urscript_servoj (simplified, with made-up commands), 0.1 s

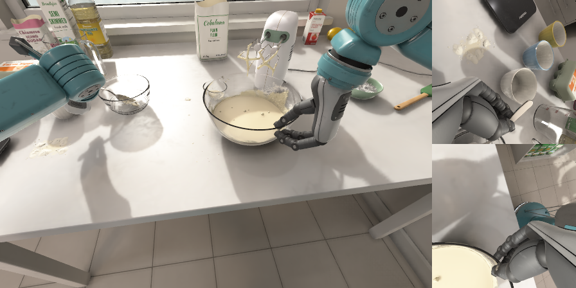R joints 110 52 -66 118 -77 98 42, 532 -183 92, 54 43 -72, -71 -22 -67, 2, tips 15 36 126, 24 54 126, 6 52 125. L joints 100 34 -73 91 30 -94 -138, 766 271 88, 97 17 -16, 22 -44 87, 0, tips 14 -38 124, 21 -52 125, 6 -51 125. Torso joints 66. Camera 270 -11 360, 67 -9 -74, -14 -99 0
right: servoj([1.9114, 0.9020, -1.1530, 2.0559, -1.3432, 1.7131, 0.7278])
right: rq_move(250)
right: set_thumb([0.015, 0.036, 0.126])
right: set_index([0.024, 0.054, 0.126])
right: set_middle([0.006, 0.052, 0.125])
left: servoj([1.7495, 0.5938, -1.2681, 1.5955, 0.5227, -1.6457, -2.4021])
left: rq_move(255)
left: set_thumb([0.014, -0.038, 0.124])
left: set_index([0.021, -0.052, 0.125])
left: set_middle([0.006, -0.051, 0.125])
set_torso([0.066])

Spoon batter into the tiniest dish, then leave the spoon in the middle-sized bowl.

right: servoj([1.9106, 0.9052, -1.1520, 2.0612, -1.3445, 1.7110, 0.7287])
right: rq_move(242)
right: set_thumb([0.015, 0.035, 0.125])
right: set_index([0.024, 0.057, 0.126])
right: set_middle([0.006, 0.055, 0.125])
left: set_thumb([0.014, -0.037, 0.123])
left: set_index([0.020, -0.054, 0.124])
left: set_middle([0.006, -0.053, 0.124])
